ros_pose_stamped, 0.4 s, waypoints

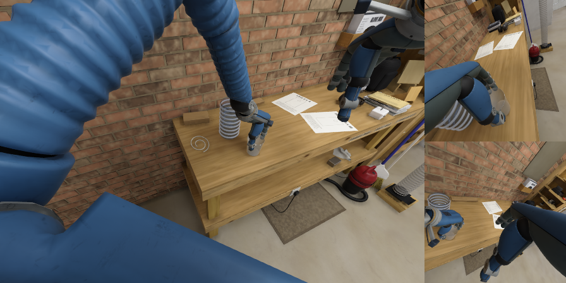R 660 -158 423, 0 0 -100, 100 0 0, 154, tips 26 -17 196, 37 167 199, 7 168 200, -22 168 194. L 754 51 88, -2 -7 -100, -97 26 0, 79, tips 27 -19 199, 37 -124 200, 7 -124 200, -22 -124 194. Camera 99 29 673, 67 27 -69, 38 -93 0
right_pose: {position: {x: 0.6601, y: -0.1582, z: 0.4226}, orientation: {x: -0.707, y: -0.707, z: 0.001, w: 0.001}}
right_gripper: {position: 0.1536}
right_thumb: {thumb_x: 0.0263, thumb_y: -0.0173, thumb_z: 0.1964}
right_index: {index_x: 0.0371, index_y: 0.1670, index_z: 0.1985}
right_middle: {middle_x: 0.0070, middle_y: 0.1678, middle_z: 0.1996}
right_ring: {ring_x: -0.0221, ring_y: 0.1684, ring_z: 0.1937}
left_pose: {position: {x: 0.7538, y: 0.0510, z: 0.0884}, orientation: {x: 0.609, y: -0.792, z: 0.020, w: 0.028}}
left_gripper: {position: 0.0790}
left_thumb: {thumb_x: 0.0268, thumb_y: -0.0192, thumb_z: 0.1986}
left_index: {index_x: 0.0367, index_y: -0.1244, index_z: 0.2000}
left_middle: {middle_x: 0.0073, middle_y: -0.1238, middle_z: 0.1997}
left_ring: {ring_x: -0.0218, ring_y: -0.1241, ring_z: 0.1937}

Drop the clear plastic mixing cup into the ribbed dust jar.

right_pose: {position: {x: 0.6600, y: -0.1581, z: 0.4226}, orientation: {x: -0.707, y: -0.707, z: 0.001, w: 0.000}}
left_pose: {position: {x: 0.7537, y: 0.0509, z: 0.0886}, orientation: {x: 0.609, y: -0.792, z: 0.020, w: 0.028}}
left_gripper: {position: 0.0629}
left_thumb: {thumb_x: 0.0268, thumb_y: -0.0247, thumb_z: 0.1977}
left_index: {index_x: 0.0368, index_y: -0.1203, index_z: 0.1988}
left_middle: {middle_x: 0.0073, middle_y: -0.1231, middle_z: 0.1988}
left_ring: {ring_x: -0.0218, ring_y: -0.1191, ring_z: 0.1937}
